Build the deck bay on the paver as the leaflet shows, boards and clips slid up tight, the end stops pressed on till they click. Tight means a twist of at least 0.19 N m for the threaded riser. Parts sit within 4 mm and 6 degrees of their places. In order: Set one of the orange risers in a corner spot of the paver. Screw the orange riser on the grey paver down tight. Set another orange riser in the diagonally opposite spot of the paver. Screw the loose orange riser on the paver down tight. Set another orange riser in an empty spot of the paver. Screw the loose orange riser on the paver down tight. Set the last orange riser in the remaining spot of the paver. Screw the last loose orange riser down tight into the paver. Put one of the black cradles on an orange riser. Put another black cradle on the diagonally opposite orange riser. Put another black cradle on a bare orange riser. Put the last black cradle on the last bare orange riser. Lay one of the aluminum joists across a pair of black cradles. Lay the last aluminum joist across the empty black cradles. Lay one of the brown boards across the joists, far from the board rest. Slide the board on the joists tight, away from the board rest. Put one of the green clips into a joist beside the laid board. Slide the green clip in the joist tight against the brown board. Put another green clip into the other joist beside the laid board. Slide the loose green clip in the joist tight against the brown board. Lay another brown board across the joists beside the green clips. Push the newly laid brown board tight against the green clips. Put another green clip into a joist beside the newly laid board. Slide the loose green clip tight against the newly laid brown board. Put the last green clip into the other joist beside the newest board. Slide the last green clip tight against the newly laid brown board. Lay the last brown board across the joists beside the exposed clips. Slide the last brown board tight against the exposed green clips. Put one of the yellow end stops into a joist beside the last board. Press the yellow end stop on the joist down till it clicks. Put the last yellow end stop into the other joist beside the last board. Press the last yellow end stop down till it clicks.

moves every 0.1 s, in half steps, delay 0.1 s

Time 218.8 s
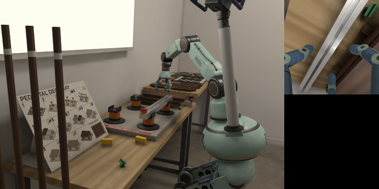C513 R541604745497600493463493407080t500452647i542524646m459524646e570512672

hold
R499520497
R498540495
R497544496
R497540496
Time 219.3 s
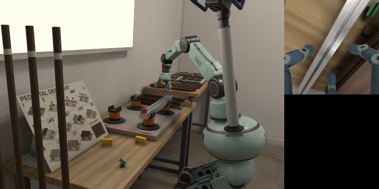C513 R541609745497600493463493407080t500452647i542524646m459524646e570514673

R500542496
R499540497
R498536499
R498532499
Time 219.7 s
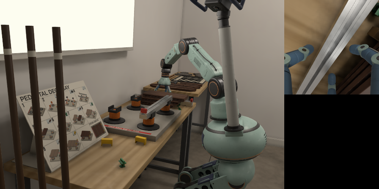C513 R541618744497600493463493407080t500452647i542524646m459524646e569517675

R499518497
hold
R500500500
hold
